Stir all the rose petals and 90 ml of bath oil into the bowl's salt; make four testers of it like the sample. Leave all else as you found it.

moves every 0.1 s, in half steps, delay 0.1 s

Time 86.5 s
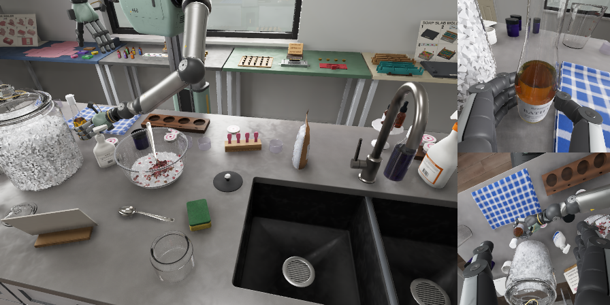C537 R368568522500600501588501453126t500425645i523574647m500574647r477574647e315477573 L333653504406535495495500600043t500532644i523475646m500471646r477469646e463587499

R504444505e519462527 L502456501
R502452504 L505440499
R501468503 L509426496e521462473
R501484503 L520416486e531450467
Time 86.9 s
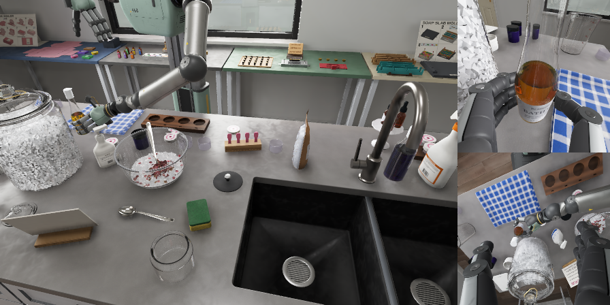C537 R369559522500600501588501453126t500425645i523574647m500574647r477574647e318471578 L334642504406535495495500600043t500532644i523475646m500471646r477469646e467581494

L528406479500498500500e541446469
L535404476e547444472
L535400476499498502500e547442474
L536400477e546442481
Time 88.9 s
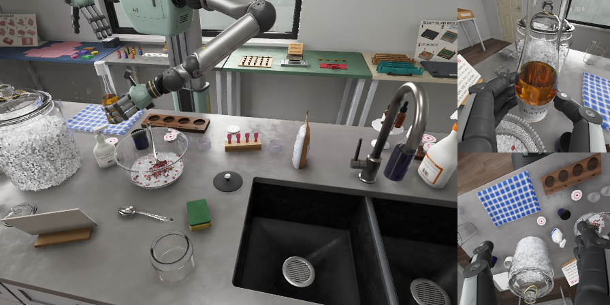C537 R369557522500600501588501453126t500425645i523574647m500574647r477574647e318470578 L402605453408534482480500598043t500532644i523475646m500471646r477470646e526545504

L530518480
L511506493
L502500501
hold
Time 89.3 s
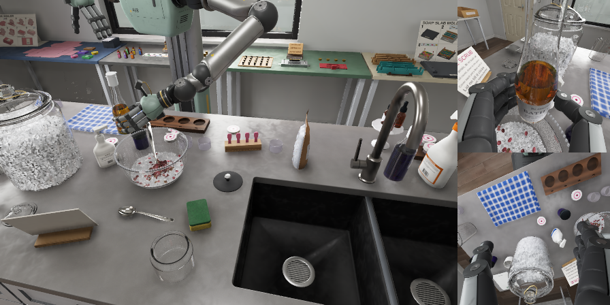C537 R369557522500600501588501453126t500425645i523574647m500574647r477574647e318470578 L408609449408534480479500598043t500532644i523475646m500471646r477470646e527545504

hold
hold
hold
hold
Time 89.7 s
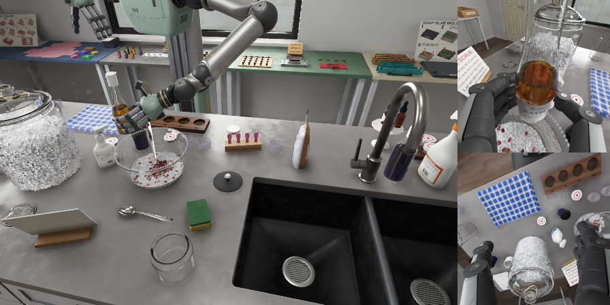C537 R369557522500600501588501453126t500425645i523574647m500574647r477574647e318470578 L408609449408534480479500598043t500532644i523475646m500471646r477470646e527545505

R499498506 L498494503
hold
L500496504
hold
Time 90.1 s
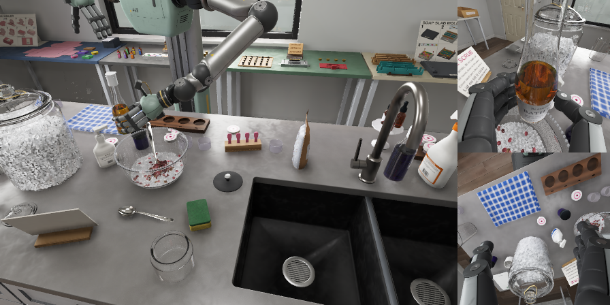C537 R369557522500600501588501453126t500425645i523574647m500574647r477574647e318470578 L408608449408534480479500598043t500532644i523475646m500471646r477470646e527545505

hold
hold
hold
hold
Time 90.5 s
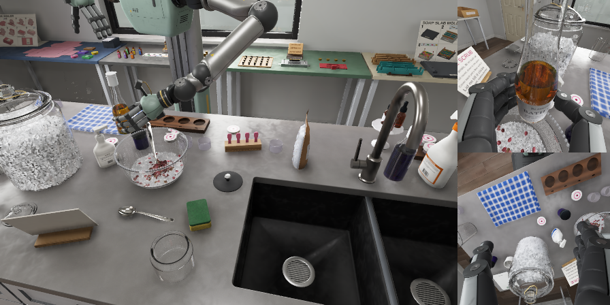C537 R369557522500600501588501453126t500425645i523574647m500574647r477574647e318470578 L408608449408534480479500598043t500532644i523475646m500471646r477470646e527545505

hold
hold
hold
hold
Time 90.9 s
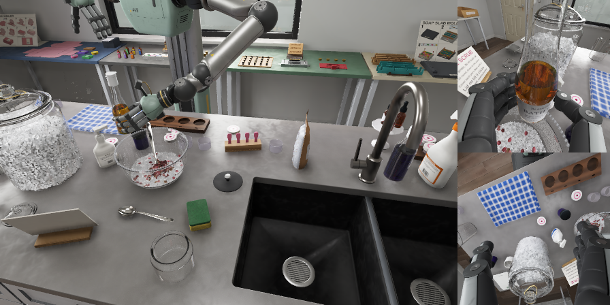C537 R369557522500600501588501453126t500425645i523574647m500574647r477574647e318470578 L408608449408534480479500598043t500532644i523475646m500471646r477470646e527545505

R495494493499504495500
R492488474498512487500
R487482451497522477500
R482474427498528468500
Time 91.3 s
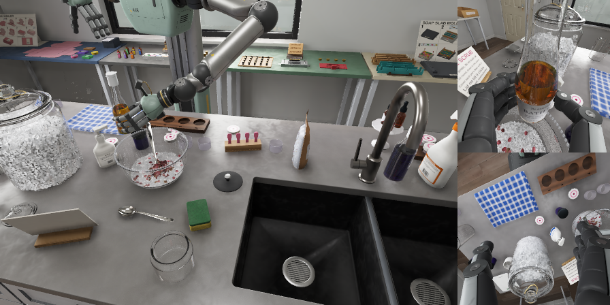C537 R368556518506600500585495448126t500425645i523574647m500574647r477574647e314473578 L408608449408534480479500598043t500532644i523475646m500471646r477470646e527545505

R479470413496534463500
R479468409495536460500e471542486
R483470414495536460500e474542485
R487472419495538460500
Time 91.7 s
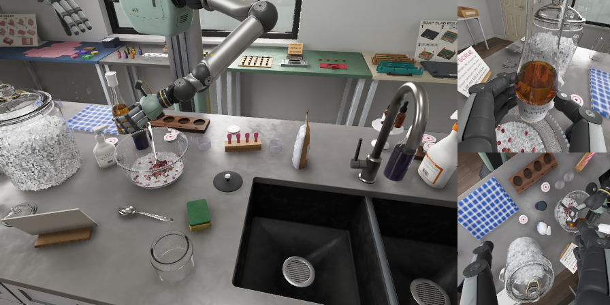C537 R365549498533594493564472429126t500425645i523574647m500574647r477574647e308482575 L408609449408534480479500598043t500532644i523475646m500471646r477470646e527545505

R494478427495538460500
R500486437494536462500 Lt500471491m500519495r500517495
R507494444493536461500
R514498453494538459500
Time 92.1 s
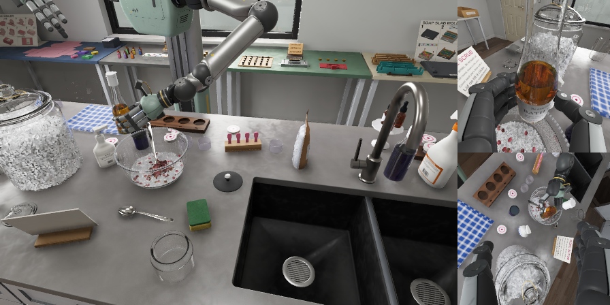C537 R365545481555581478531456416126t500425645i523574647m500574647r477574647e300496572 L408608449408534480479500598043t500532644i523475646m500472646r477470646e527545505

R517500459495538460500
R518502457495538460500
R520502458494536459500
R520502458494536459500
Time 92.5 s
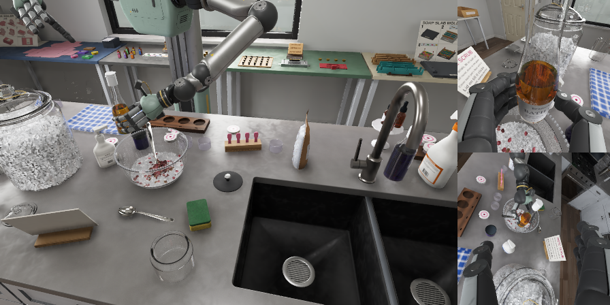C537 R369545470567561458491450414126t500425645i523574647m500574647r477574647e292514573 L408608449408534480479500598043t500533644i523475646m500472646r477470646e527545505

R520504458495536460500e486570501
R522508462495536460500
R526518471494538459500
R531528483494538459500
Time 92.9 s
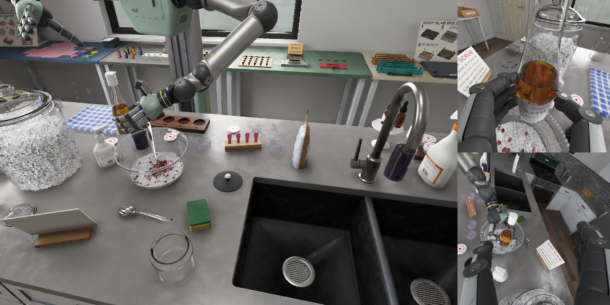C537 R374546460568538438454456423126t500425645i523574647m500574647r477574647e290530574 L408608449408534480479500598043t500533644i523475646m500472646r477470646e527545505

R537540496494536462500
R542554508494536462500
R548566517494538459500e520612505
R550570522494538459500e534616501
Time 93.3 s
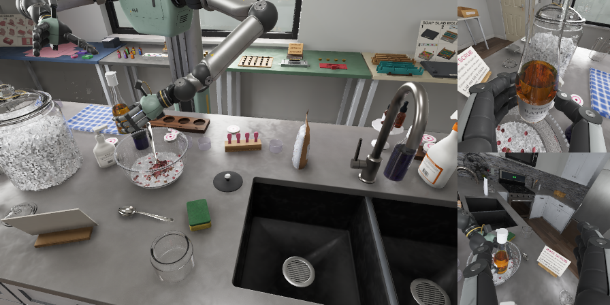C537 R383556458556517419424473441126t500425645i523574647m500574647r477574647e292552575 L408608449408534480479500598043t500533644i523475646m500472646r477470646e527545505

R547570523494534462500e549618499
R545566522495532465500e562616497
R532546516496524475500
R519530511497516485500
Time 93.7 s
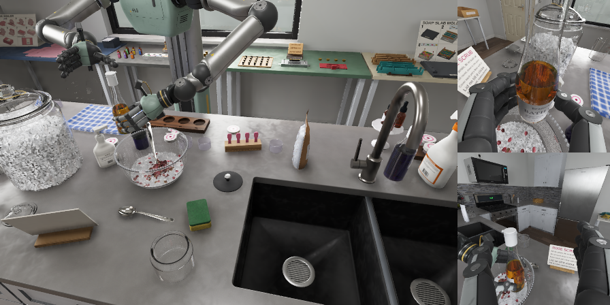C537 R393570462537503407407495463126t500425645i523574647m500574647r477574647e303575575 L408608449408534480479500598043t500533644i523475646m500472646r477470646e527545505

R506512506498508492500
hold
hold
hold
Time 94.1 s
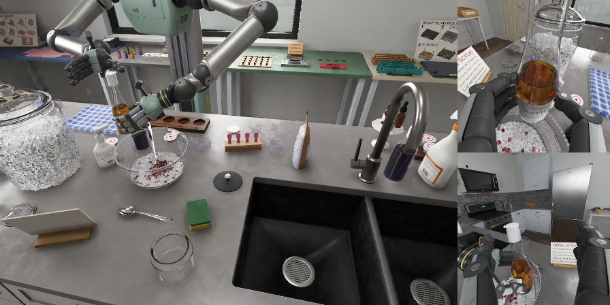C537 R394573463532500405405500468126t500425645i523574647m500574647r477574647e305578575 L408608449408534480479500598043t500533644i523475646m500472646r477470646e527545505

hold
hold
R501496505
hold
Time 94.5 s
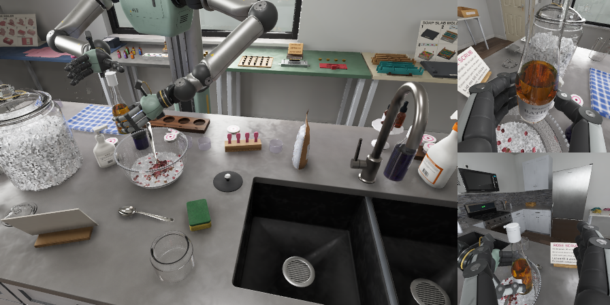C537 R394573462532500405405500468126t500425645i523574647m500574647r477574647e305578575 L408608449408534480479500598043t500533644i523475646m500472646r477470646e527545505

hold
hold
hold
hold
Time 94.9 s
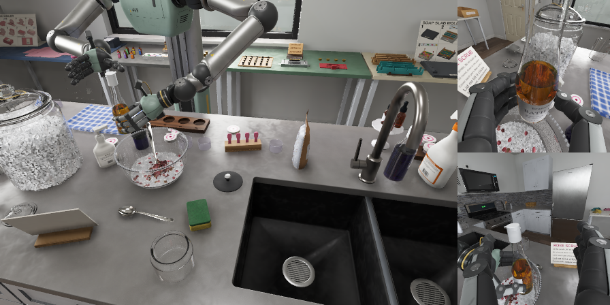C537 R394573463532500405405500468126t500425645i523574647m500574647r477574647e305578575 L408608449408534480479500598043t500533644i523475646m500472646r477470646e527545505

hold
hold
R501498498
R505500491
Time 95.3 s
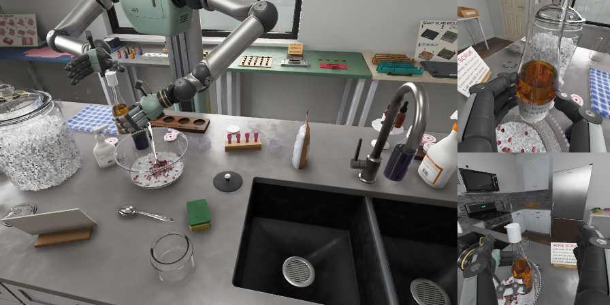C537 R394573463532500405405500468126t500425645i523574647m500574647r477574647e306578574 L408608449408534480479500598043t500533644i523475646m500472646r477470646e527545505

R513502482
R519506472
R519506467500502500500
R515504470e526498471
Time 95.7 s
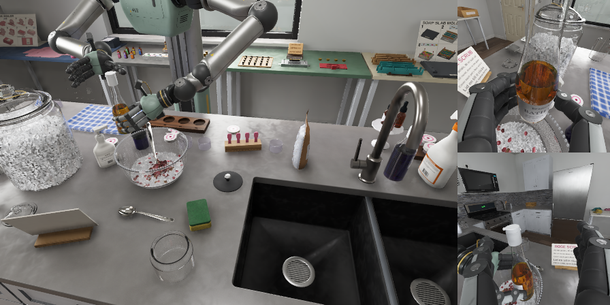C537 R397574457532500405405500468126t500425645i523574647m500574647r477574647e311579570 L408608449408534480479500598043t500533644i523475646m500472646r477470646e527545505

R501500478e511492481
R487496486
R482492492
R484488495
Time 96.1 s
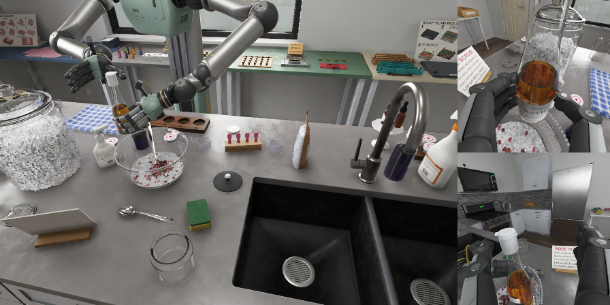C537 R397574451531500405405500469126t500425645i523574647m500574647r477574647e312578568 L408608449408534480479500598043t500533644i523475646m500472646r477470646e527545505

R490484497
R497480501
R499478502
R498478503
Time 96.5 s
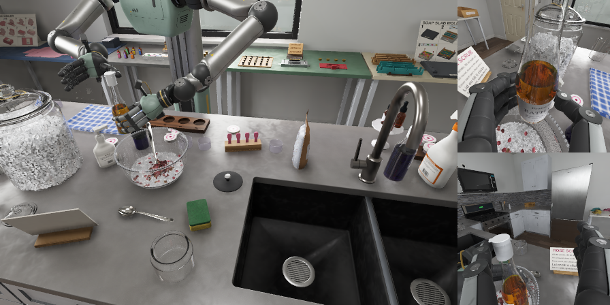C537 R396571450531500405405500469126t500424645i523574647m500574647r477574647e311576567 L408608449408534480479500598043t500533644i523475646m500472646r477470646e527545505

R495478501
R495482501e493486496
R496488502
R498492503
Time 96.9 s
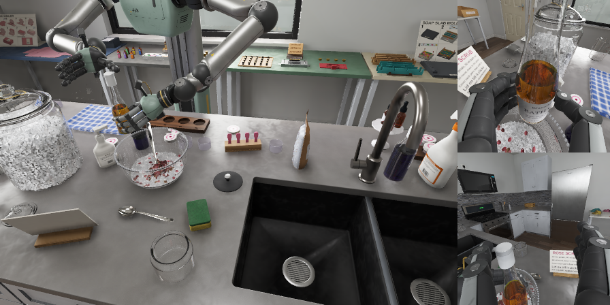C537 R395567450531500405405500469126t500424645i523574647m500574647r477574647e310574566 L408608449408534480479500598043t500533644i523475646m500472646r477470646e527545505

hold
R498496503
hold
hold
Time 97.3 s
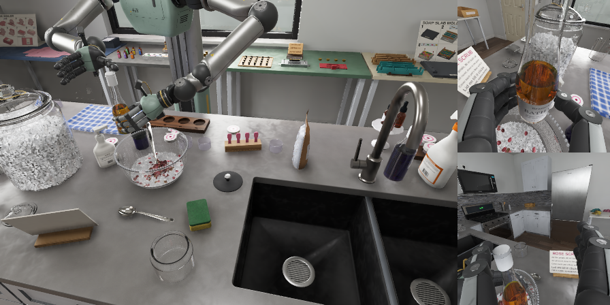C537 R395567450531500405405500469126t500424645i523574647m500574647r477574647e310574566 L408608449408534480479500598043t500533644i523475646m500472646r477470646e527545505

hold
hold
hold
hold
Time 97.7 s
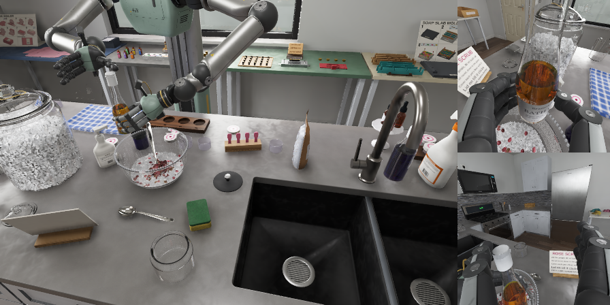C537 R395567450531500405405500469126t500424645i523574647m500574647r477574647e310574566 L408608449408534480479500598043t500533644i523475646m500472646r477470646e527545505

hold
hold
hold
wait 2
R498498503
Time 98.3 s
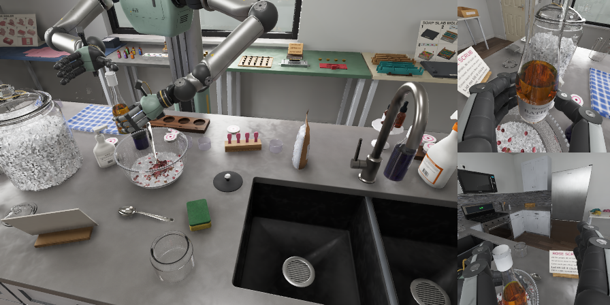C537 R395567450531500405405500469126t500424645i523574647m500574647r477574647e310574566 L408608449408534480479500598043t500533644i523475646m500472646r477470646e527545505

R495496501
R491492499
R487488495
R482488492
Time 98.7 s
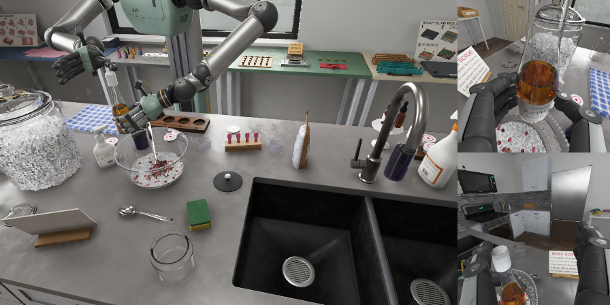C537 R394566449531500405405500469126t500424645i523574647m500574647r477574647e309573566 L408608449408534480479500598043t500533644i523475646m500472646r477470646e527545505

R477488489
R478492487
R478498487
R483502490
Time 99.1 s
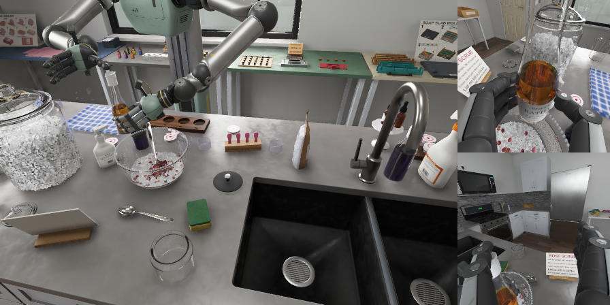C537 R389565445531500405405500469126t500424645i523574647m500574647r477574647e308572567 L408608449408534480479500598043t500533644i523475646m500472646r477470646e527545505

R503498506e500494496
R525490529
R533486547
R528488558
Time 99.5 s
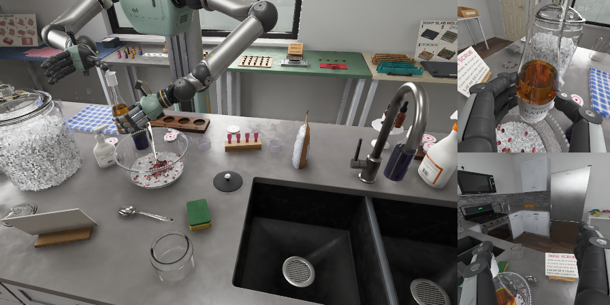C537 R391564448531500405405500469126t500424645i523574647m500574647r477574647e308572567 L408608449408534480479500598043t500533644i523475646m500472646r477470646e527545505

R515490569e486506520
R504492572e478504526
R500492556e482504522
R499496537
